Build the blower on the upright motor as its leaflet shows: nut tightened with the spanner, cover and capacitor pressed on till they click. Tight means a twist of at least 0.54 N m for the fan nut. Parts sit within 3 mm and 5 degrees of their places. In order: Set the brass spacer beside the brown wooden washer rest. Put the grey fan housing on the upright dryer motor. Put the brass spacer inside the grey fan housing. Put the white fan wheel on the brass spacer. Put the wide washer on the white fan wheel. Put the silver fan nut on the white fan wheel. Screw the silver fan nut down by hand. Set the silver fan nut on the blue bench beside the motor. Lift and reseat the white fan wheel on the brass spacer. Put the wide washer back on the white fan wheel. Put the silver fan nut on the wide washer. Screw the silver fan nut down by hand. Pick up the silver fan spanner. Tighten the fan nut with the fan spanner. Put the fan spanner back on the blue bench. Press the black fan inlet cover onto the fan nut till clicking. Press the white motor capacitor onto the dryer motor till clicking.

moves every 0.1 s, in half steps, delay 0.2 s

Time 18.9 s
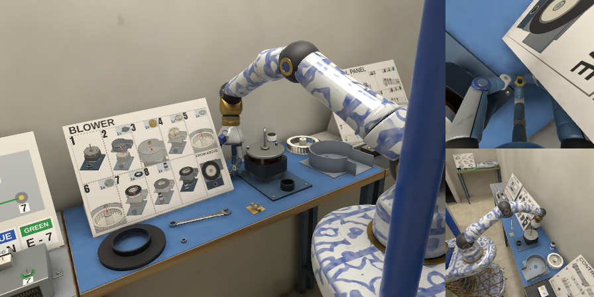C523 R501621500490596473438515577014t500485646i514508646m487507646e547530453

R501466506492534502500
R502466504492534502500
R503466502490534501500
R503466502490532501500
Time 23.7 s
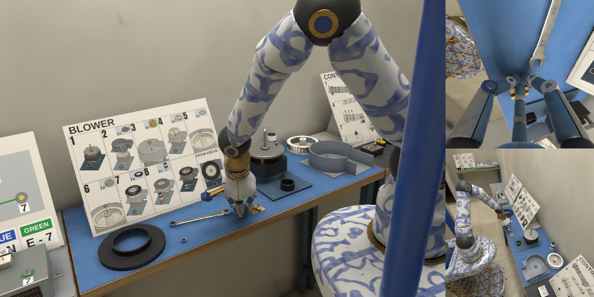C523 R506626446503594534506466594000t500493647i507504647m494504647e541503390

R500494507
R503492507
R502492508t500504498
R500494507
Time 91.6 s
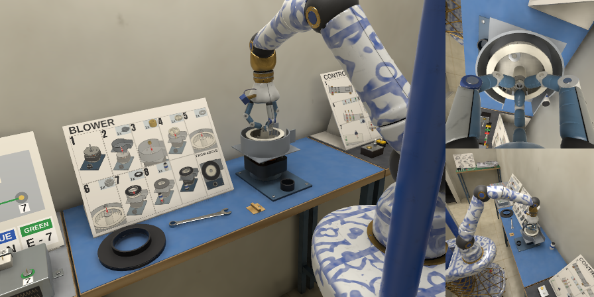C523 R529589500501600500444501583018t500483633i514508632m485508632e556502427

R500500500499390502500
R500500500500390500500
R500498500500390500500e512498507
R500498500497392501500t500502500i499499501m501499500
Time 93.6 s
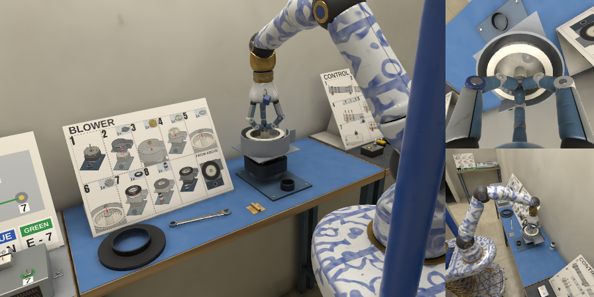C523 R529588499501600500435501576008t500488632i510506632m490506632e557502427

R502500501501612498500
R499500502500612500500e473512490
R499500502500612500500
R500500500500612500500
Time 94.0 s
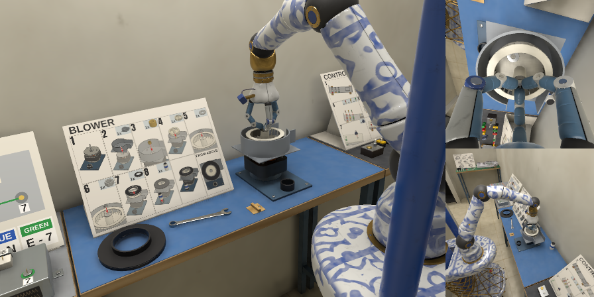C523 R529588499501600500503500600008t500488632i510506632m490505631e553503425

R500500500501612498500
R500500500501612498500
R499500502503612499500e469514490
R499500502502612501500
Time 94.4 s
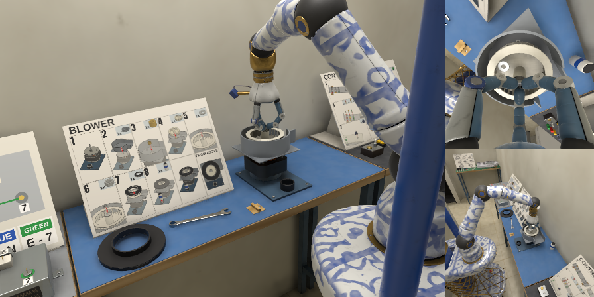C523 R529588499501600500583499555008t500488632i510506632m489505632e547506423

R499500502502612501500
R501500503500612500500
R499500502501612498500e465524492
R499502502501612498500
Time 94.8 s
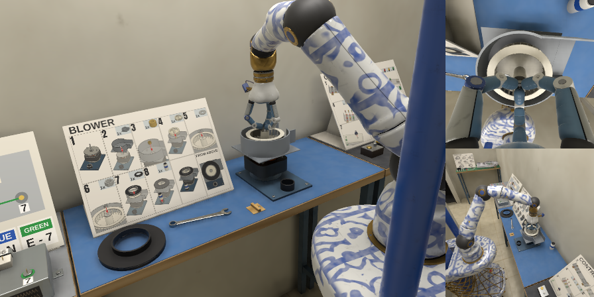C523 R529588500500600500597500474007t500488632i509506632m489506632e541509421

R499502502500612500500i494494495m510495494
R499502502500608500500
R499500502500574500500
R499502502500528500500
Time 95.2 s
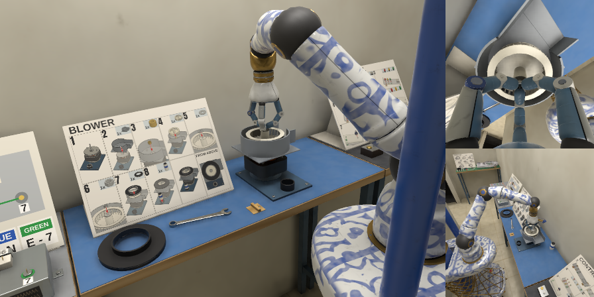C523 R529588500501600500549500413007t500489632i510507633m489506632e535514419

hold
hold
R500500500500500500500
Rt500505497i493494494m509494492
hold
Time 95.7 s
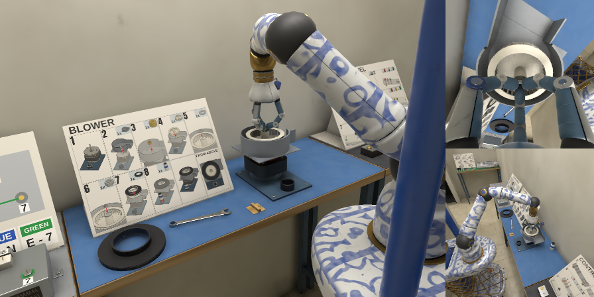C523 R529588500501600500543500410007t500489632i510507633m489506633e534515419

hold
Rt500504498i495496496m507496495
Rt500501500i498499499m502499499
Rt500499500i501500500m499500500
Rt500498500i501501500m499501500
Rt500497500i502501500m498501500
Rt500497500i503502500m497502500
Rt500497500i504502500m497502500
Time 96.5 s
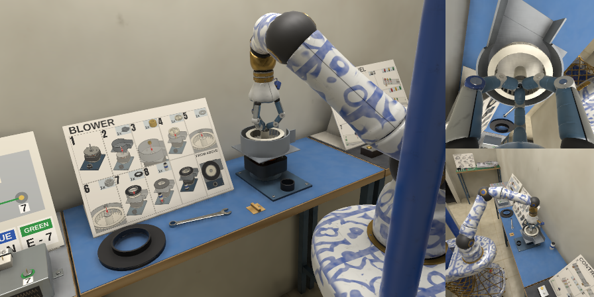C523 R529588500501600500543500410011t500487632i511507633m488507633e534515419

hold
Rt500498500
Ri501500500
R500500500500488500500
R500500500500446500500t500499501
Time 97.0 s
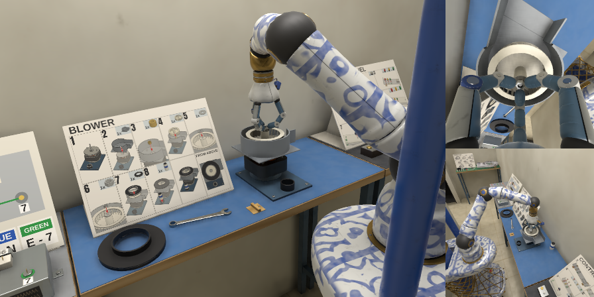C523 R529588500501600500543500410017t500484632i515509633m486509633e534515419

R502500501500406500500
R502500501500388500500
R500500500498386499500
R500500500500386500500e526482507
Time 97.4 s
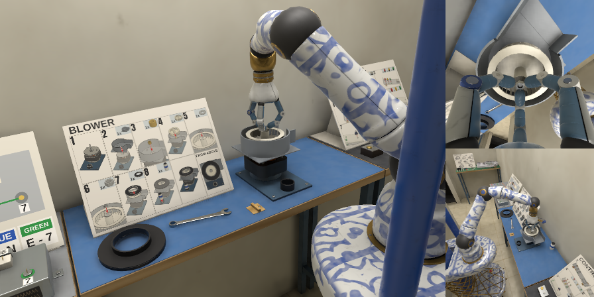C523 R529589500501600500580500441018t500483633i515509633m486509633e539511420

R501500498500384500500
R501500498500384500500
R500500500498386499500
R500498500497386501500
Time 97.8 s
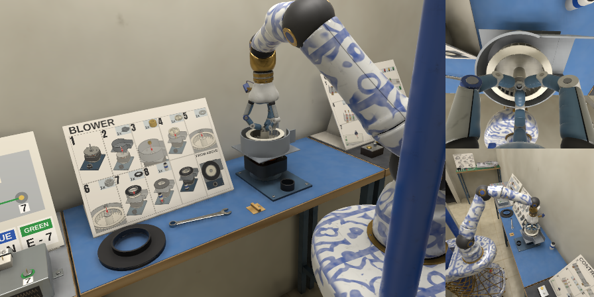C523 R529589500501600500594499534018t500483633i515509633m486509633e545507422

R500498500499386502500
R502500501499384502500e522490507
R500500500500384500500
R500500500498386499500
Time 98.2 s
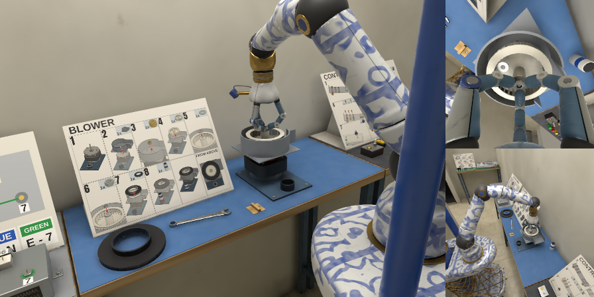C523 R529589500501600500545499589018t500483633i515509633m486509633e551504424

R503500499497384501500
R500500500499386502500
R500500500500386500500
R500498500500384500500
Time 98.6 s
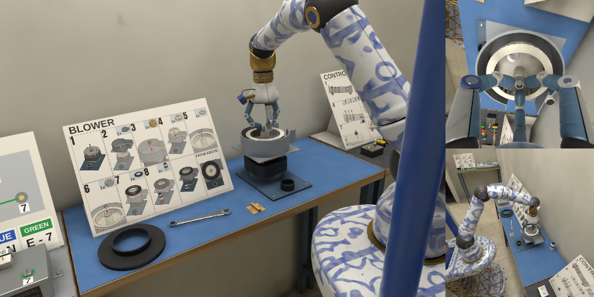C523 R529589500501600500460500592018t500483633i515509633m486509633e556502427

R500498500497384501500
R500500500497384501500e514498509
R500500500499386502500
R500500500500386500500
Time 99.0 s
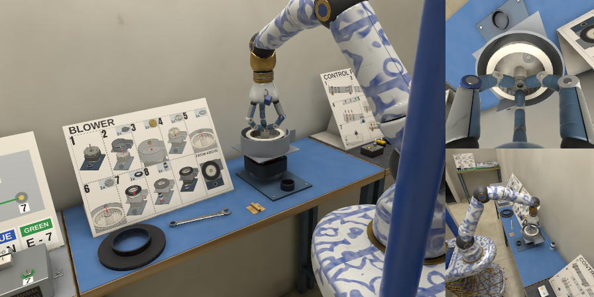C523 R529589500501600500404501529018t500483633i515509633m486509633e560501429

R501500498500386500500
R500500500499384502500
R500500500499394502500t500504500i497498500m503498500
R500500500500438500500t500505500i496497500m504497500
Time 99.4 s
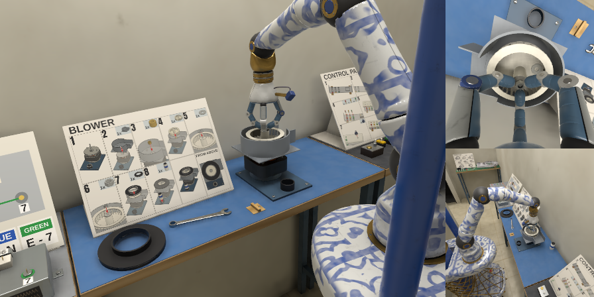C523 R529589500500600500423500436018t500483633i515509633m486509633e564501431

R501498498500480500500t500505500i496497500m504497500
Rt500505500i495497500m504497500
R500500500t500501499i499499499m501500499
Rt500503497i496498496m505498496
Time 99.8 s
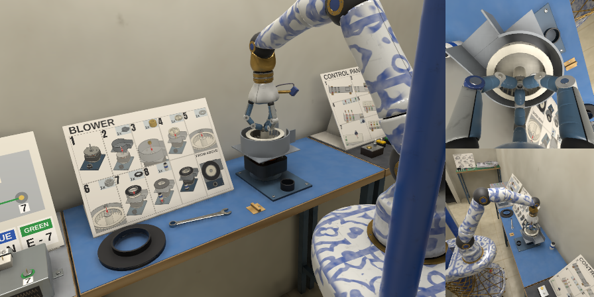C523 R529589499500600500444500417010t500487633i512507633m488507633e566500432

Rt500505495i493496493m508496493
Ri492496494
R500500500500512500500t500504498i494497497m505497497
R500500500500554500500
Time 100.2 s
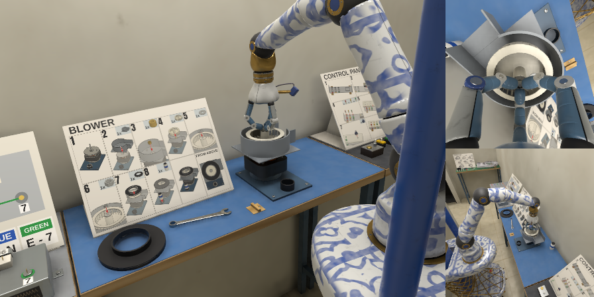C523 R529589499500600499443500418008t500488632i511506632m490506632e566501432

R500500500501594498500e481502488
R500500500501612498500t500504497i494497496m505496496
R500500500501616498500m506496496
R502500501500618500500t500505496i492496495m507495495
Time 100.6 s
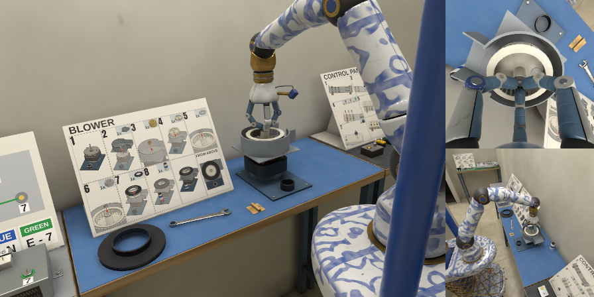C523 R529589499501600500403501474008t500488632i511506632m490506632e563501430

R500500500500618500500i492496494m508495494
R500500500501616498500e477504488
R502500501501616498500
R502500501503616499500
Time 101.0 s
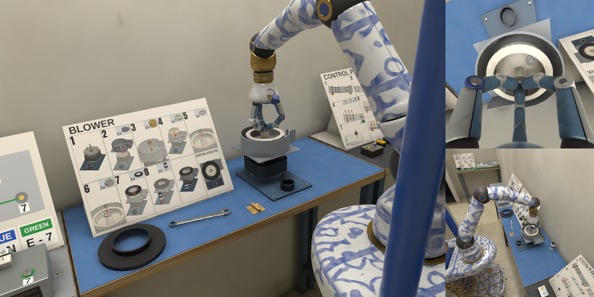C523 R529589499501600500413501549008t500488632i511506632m490506632e559502428

R502500501502616501500
R500500500500616500500
R500500500500616500500e471510489
R500500500501616498500
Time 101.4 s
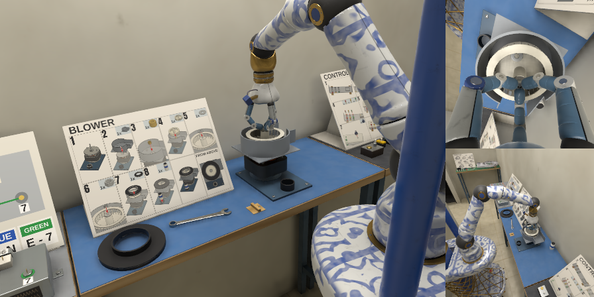C523 R529589499501600500493500600008t500488632i511506632m490506632e555503426

R500500500501616498500
R501500503500616500500
R501500503502616501500
R499500502503616499500
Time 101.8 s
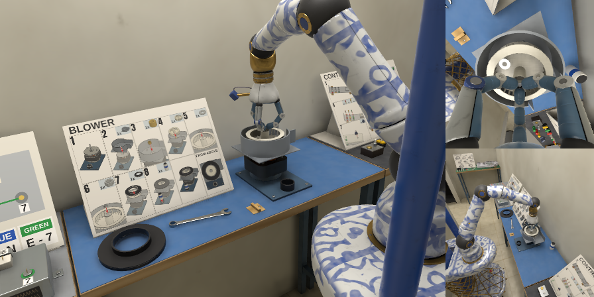C523 R529589499501600500572500569008t500488632i510506631m490505632e549505424

R500500500501616498500e465518488
R499500502500616500500
R499500502500616500500
R499500502501616498500i494495495
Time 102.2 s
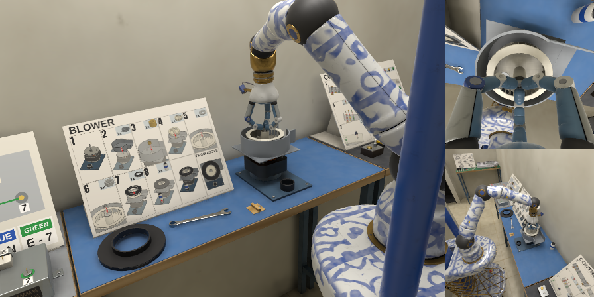C523 R529589499500600500599500488008t500488632i510506631m489506632e542508421

R499500502501616498500
R499500502502616501500e465528492
R499500502502604501500
R499500502500562500500
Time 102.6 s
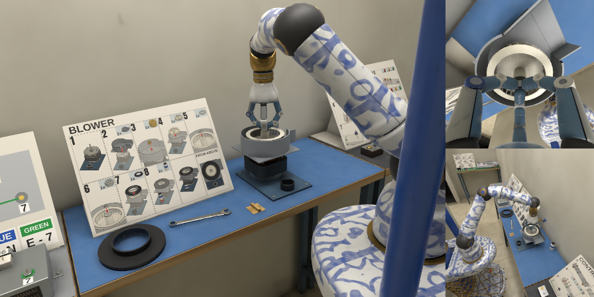C523 R529589499500600500563500423008t500488631i510506632m489506632e536513419

R501500503498522499500
hold
hold
R500500500500500500500
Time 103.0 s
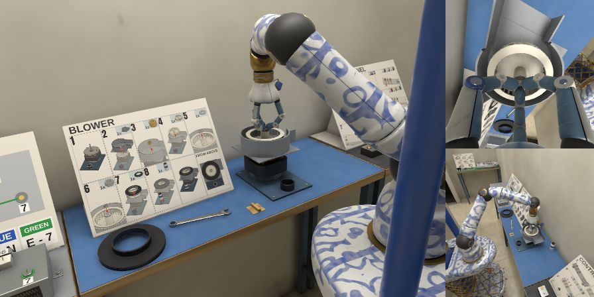C523 R529589499501600500539500408008t500489631i510506632m490506632e533515419

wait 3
Rt500504498i494495496m507496495
Rt500501499i498498498m503498498
Rt500499500i501500500m499500500
Ri501501500m499501500
Rt500498500i502501500m498501500
Rt500497500i503502500m497502500
Rt500497500
Rm498501500
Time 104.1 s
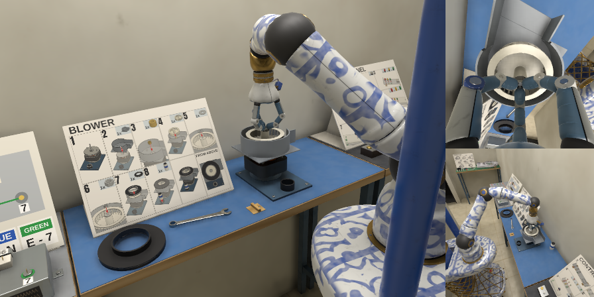C523 R529589499501600500539500408011t500487631i512507632m488507632e533515419

R500500500500494500500t500498501
R500500500500454500500i501500501
R502500501500410500500
R502500501500390500500m499500501
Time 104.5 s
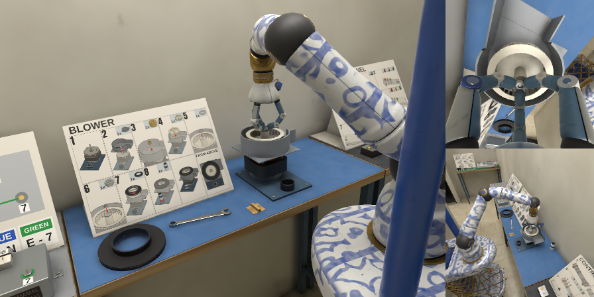C523 R529589499501600500545500410016t500484632i514508632m486508632e535514419

R500500500500386500500
R500498500500386500500e527480505
R501498498500386500500
R500500500500384500500
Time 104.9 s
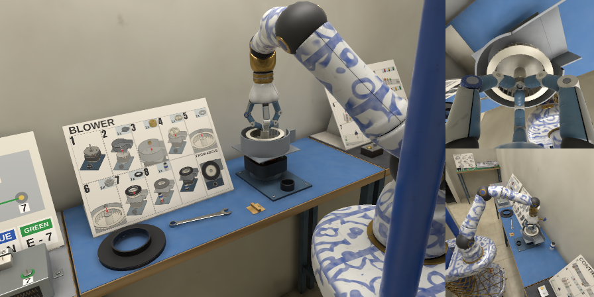C523 R529589500501600500598499482017t500484632i514508633m485508633e541509421

R502500501497384501500
R502500501498386499500
R501500498500386500500
R499498497499386502500e522490507
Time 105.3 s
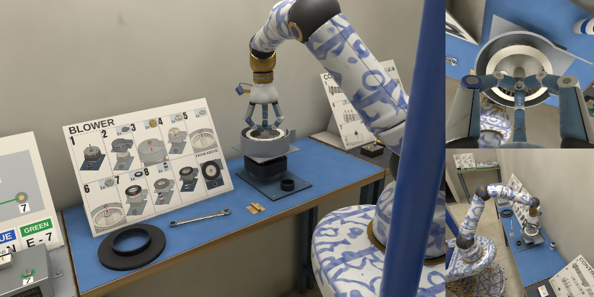C523 R529589500501600500577499563017t500484632i514508633m485508633e548505423

R500498500497386501500
R500500500498384499500
R502500501499384502500
R502500501499386502500
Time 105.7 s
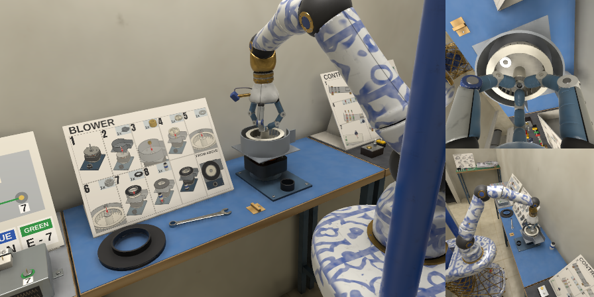C523 R529589500501600500512500599017t500484632i514508633m485508633e553503425

R500500500500386500500
R498500499500384500500
R500498500497384501500
R500500500497386501500e514498509
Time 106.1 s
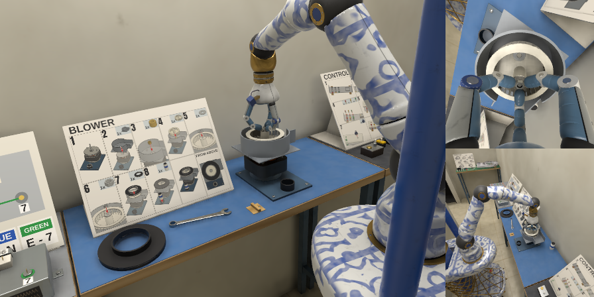C523 R529589500501600501424500565017t500484632i514508633m485508633e558502427

R500500500499386502500
R499500497500384500500
R501500498500384500500
R500500500499384502500
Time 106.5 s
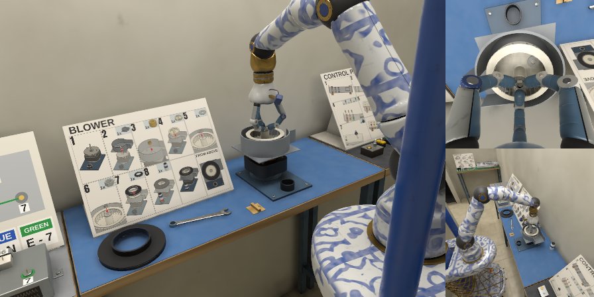C523 R529589500500600500400500495017t500484632i514508633m485508633e562501429

R500498500499390502500t500502500i498499500m503499500
R500498500500430500500t500505500i496498500m505498500
R500500500500474500500i496497500
Rt500504501i495497500m505497500
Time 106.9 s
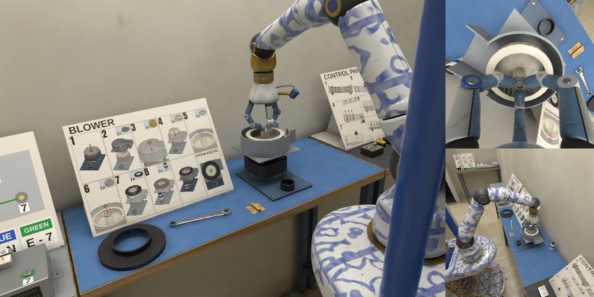C523 R529589499500600500435500424015t500485632i514508633m486508633e566501431

R500500500500500500500t500500499i499499499m502499499
Rt500502498i496498496m505497496
Rt500505496i492496494m508495493
Rt500506495i491495493m509495492
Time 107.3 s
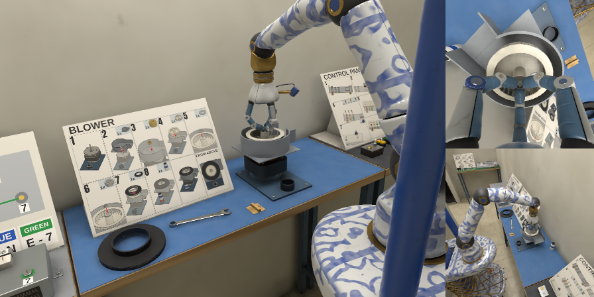C523 R529589499500600500439500420009t500487632i511506633m489506633e566501432

R500500500500506500500t500506496
R500500500500544500500t500505497m508495494
R500500500500588500500t500503499i495497497m506497497e480502490
R500500500501610498500t500503498i494497496m506497496
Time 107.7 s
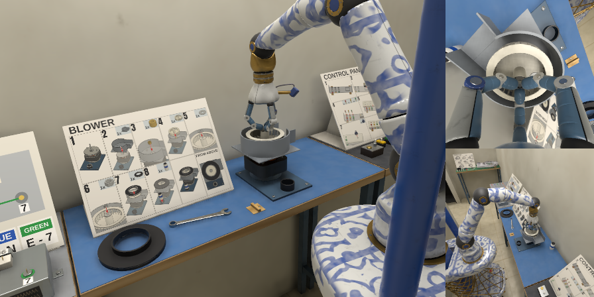C523 R529589499500600500429500429008t500488632i511506632m490506632e565501431

R502500501501616498500t500504497m507496495
R502500501500616500500t500505497i492496495
R502500501500616500500m508495494
R500500500501616498500t500505497
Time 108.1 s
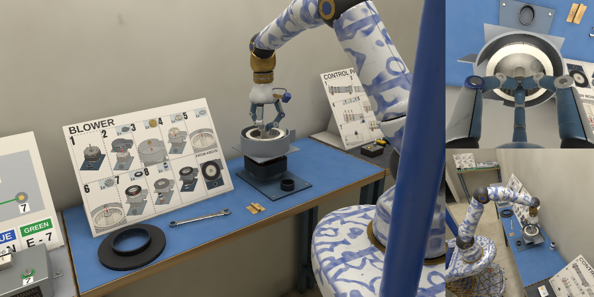C523 R529589500500600500402500518008t500488632i511506632m490506632e561501429

R500500500501614498500i492496494
R500500500500614500500e476506490
R502500501500616500500
R500500500501616498500
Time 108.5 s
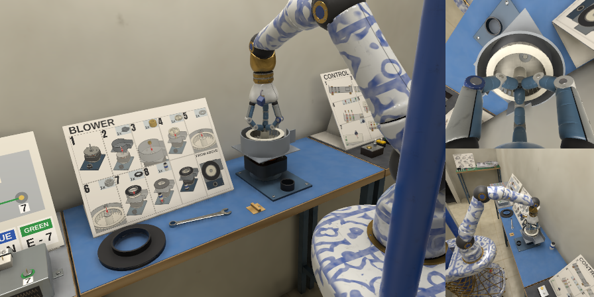C523 R529589499501600500450501587008t500488632i511506632m490506632e556502427

R500500500503616499500
R500500500503616499500
R502500501500614500500
R501500503500614500500e470514491
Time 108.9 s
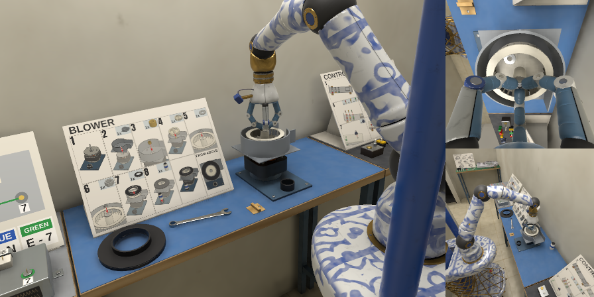C523 R529589499501600500535500594008t500488632i511506632m490505632e552503425

R499500502501616498500
R499500502503616499500
R499500502502616501500
R499500502500614500500
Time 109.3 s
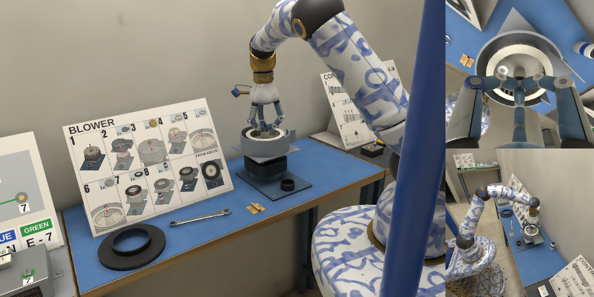C523 R529589499501600500590499544008t500488632i510506632m490505632e546506422

R499500502501614498500e465522492
R499500502501616498500
R499500502502616501500
R501500503502614501500
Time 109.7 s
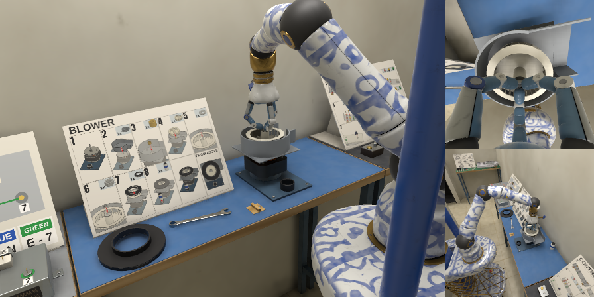C523 R529589499501600500586499450008t500489632i510506632m489506633e539510420

R501500503500608500500i494495495e465530495
R499500502500572500500
R499500502500528500500
hold
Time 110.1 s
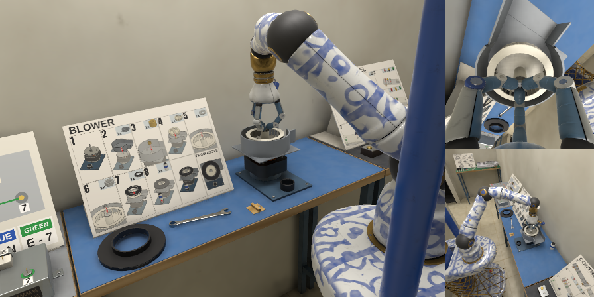C523 R529589499500600500541500409008t500489631i510507632m490506633e533515419

hold
Rt500504497i494495496m507496495
Rt500501499i498498498m503498498
Rt500499500i501500500m499500500
Ri501501500m499501500
Rt500497500i502501500m498501500
Rt500497500i503502500m497501500
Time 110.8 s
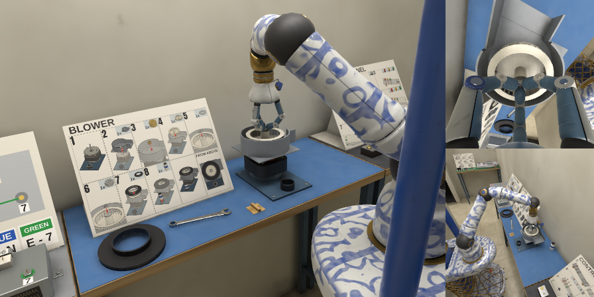C523 R529589500500600500538500408009t500488631i511507632m489507633e533515419

Rt500497500m497502500
Rt500498500
R500500500500494500500m498501500
R500500500500456500500t500498501
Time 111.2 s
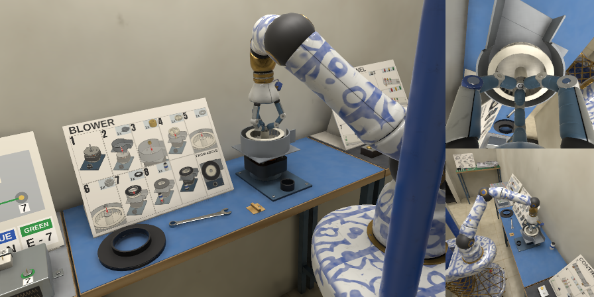C523 R529589500500600500539500408015t500485631i514509632m486508633e533515419

R502500501498412499500
R503500499498390499500i501500501
R501500498500386500500
R501498498500386500500
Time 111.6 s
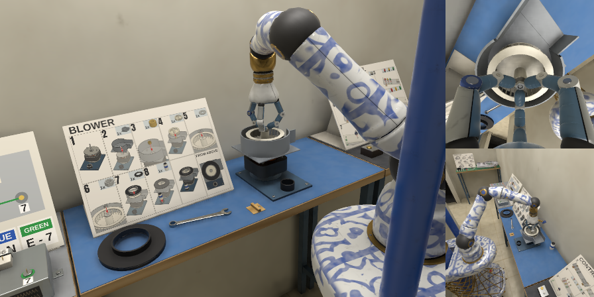C523 R529589500501600500587499451018t500483632i514509632m485509633e538512421

R500498500500386500500
R500500500500384500500e526484507
R501500498499384502500
R500500500499386502500
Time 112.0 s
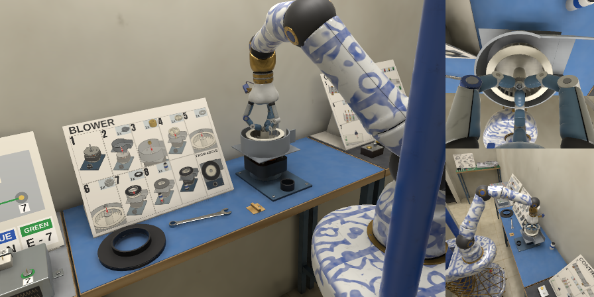C523 R529589500501600500597499524018t500483632i515509633m485509633e544507422

R502500501498386499500
R500498500498384499500
R500500500499386502500
R500500500499386502500e519492507
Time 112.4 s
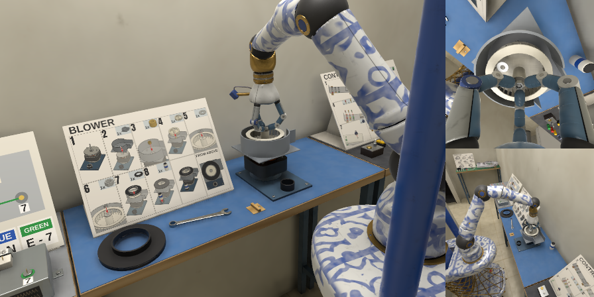C523 R529589500501600500544499590018t500483632i515509633m485509633e551504424

R501500498500384500500
R498500499500384500500
R502498501497386501500
R502498501497384501500
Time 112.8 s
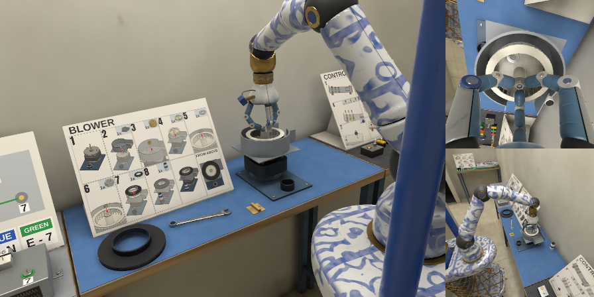C523 R529589500501600500450500587018t500483632i515509633m485509633e555502426

R500500500499384502500
R498500499500386500500
R500500500500386500500
R500500500499384502500e512498507
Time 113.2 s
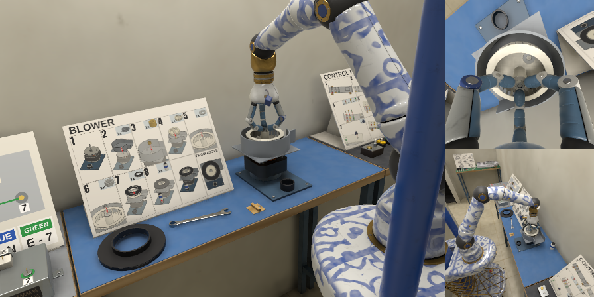C523 R529589500501600500402501517018t500483632i515509633m485509633e560501429

R501500498499384502500
R498500499500384500500
R500500500500390500500t500502500i498498500m502499500
R502498501500428500500t500505500i496497500m504498500
